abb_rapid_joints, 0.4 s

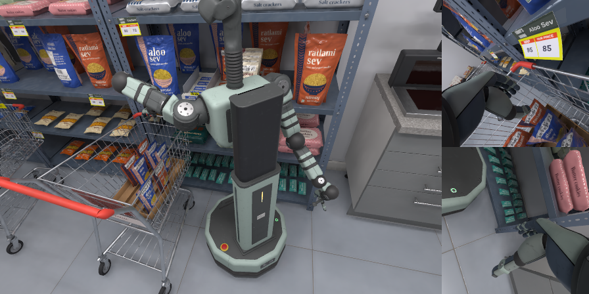R joints -16 12 8 44 16 84 28, -213 -355 490, -19 -13 -97, 94 -30 -15, 81, tips 13 -10 103, 18 89 104, 3 90 105, -11 90 102. L joints 119 39 33 108 45 35 1, 553 306 843, 17 2 -99, -87 -47 -16, 37, tips 13 -14 104, 17 -64 105, 3 -65 105, -11 -65 102. Torso joints 682. Base. Camera -704 392 1631, 69 -28 -67, -44 -89 -8
T_ROB_R: MoveAbsJ [-16.2,12.4,8.3,43.7,15.9,84.1,27.5], vmax, fine, tool0;
T_ROB_R: g_MoveTo 80.6;
T_ROB_R: Set_thumb [12.5,-10.4,103.3];
T_ROB_R: Set_index [17.7,89.0,104.3];
T_ROB_R: Set_middle [3.3,89.6,105.3];
T_ROB_R: Set_ring [-10.5,89.9,102.2];
T_ROB_L: MoveAbsJ [119.4,38.6,33.0,108.1,44.8,35.3,0.6], vmax, fine, tool0;
T_ROB_L: g_MoveTo 37.3;
T_ROB_L: Set_thumb [12.8,-14.4,104.3];
T_ROB_L: Set_index [17.4,-64.2,105.4];
T_ROB_L: Set_middle [3.4,-64.5,105.4];
T_ROB_L: Set_ring [-10.8,-64.9,102.4];
Set_torso [682.0];
Set_base [0.0,0.0,0.0];

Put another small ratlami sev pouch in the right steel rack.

T_ROB_L: MoveAbsJ [110.8,40.3,30.2,91.1,39.2,27.2,-0.9], vmax, fine, tool0;
T_ROB_L: Set_thumb [12.9,-14.2,104.3];
T_ROB_L: Set_middle [3.4,-64.2,105.3];
T_ROB_L: Set_ring [-10.0,-64.6,102.4];
